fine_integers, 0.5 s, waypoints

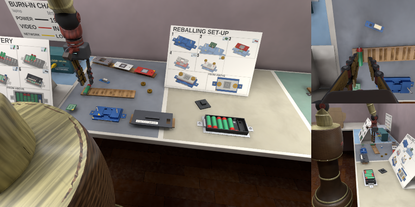R 510 263 74, 0 0 -100, 33 -94 0, 26. Base. Camera 19 -302 569, 67 28 -69, 41 -91 2
51007,26263,7435,30956,5232,-57,2613,0,0,0

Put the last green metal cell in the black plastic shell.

50806,27435,2904,30957,5236,-59,2557,9,-12,-1
